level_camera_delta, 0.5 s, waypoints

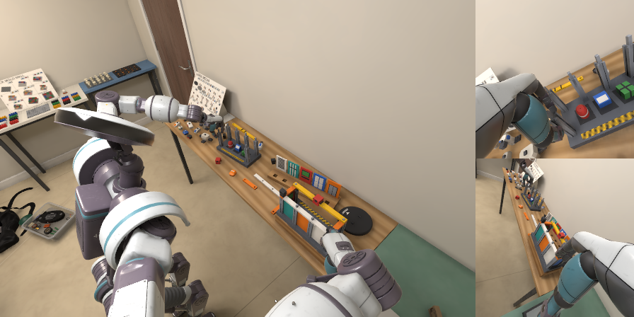R 183 721 295, 0 100 0, 13 0 99, 119, tips 21 -14 152, 30 130 154, 6 130 154. L -221 933 1239, 3 100 7, -65 7 -76, 18, tips 22 -31 153, 23 -85 155, 9 -55 85. Camera 1065, -7 68 73, 99 11 0

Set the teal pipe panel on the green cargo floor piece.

R500500500t500500500i500500500m500500500 L500468500500500500501t500500500i500500500m500500506
